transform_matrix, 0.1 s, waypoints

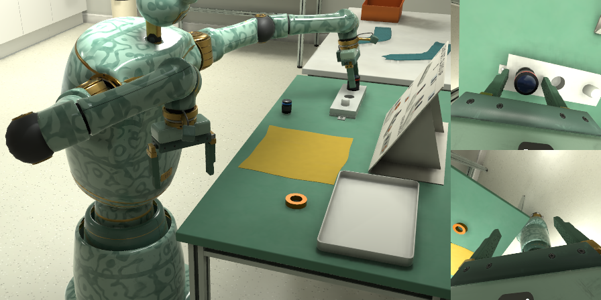R 418 -320 170, 1 0 -100, -58 -81 -1, 110. L 496 711 58, 22 3 -97, 12 -99 0, 68. Base. Camera 981 -1229 756, -41 80 -44, 89 45 0
right matrix: 0.814 -0.581 0.009 0.418 -0.581 -0.814 0.005 -0.320 0.005 -0.009 -1.000 0.170; gripper: 0.110
left matrix: 0.967 0.118 0.225 0.496 0.115 -0.993 0.029 0.711 0.227 -0.003 -0.974 0.058; gripper: 0.068
base: 0.000 0.000 0.000

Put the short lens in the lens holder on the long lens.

right matrix: 0.814 -0.581 0.009 0.418 -0.581 -0.814 0.005 -0.321 0.004 -0.010 -1.000 0.169
left matrix: 0.967 0.118 0.224 0.487 0.114 -0.993 0.029 0.706 0.226 -0.002 -0.974 0.098
